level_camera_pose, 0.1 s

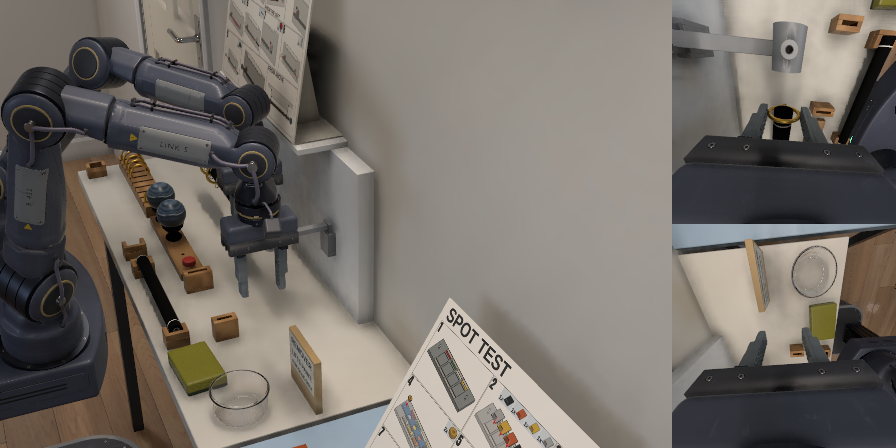R -128 774 1248, -1 100 0, -92 -1 -39, 50. L -166 806 1521, 0 100 0, -92 0 -39, 46. Base. Camera 954, -1 47 88, 100 2 0
R468694562499600500408499461050 L458701630500600500408500461046 B500500500

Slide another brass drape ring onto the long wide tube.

L453701644500600500408500461040
